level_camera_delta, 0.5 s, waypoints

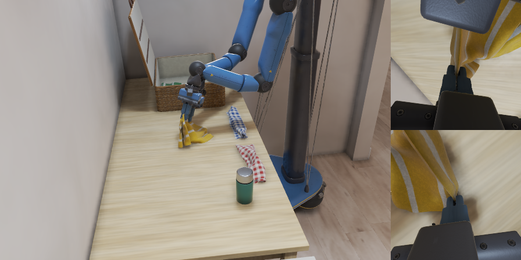R -86 878 1565, -29 93 -23, -91 -19 38, 3. L -98 803 1453, -32 91 -25, 92 23 -33, 6. Base. Camera 926, -3 52 86, 100 6 0

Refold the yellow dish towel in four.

R484514500500518482497 L449552495511519484498 B500500500
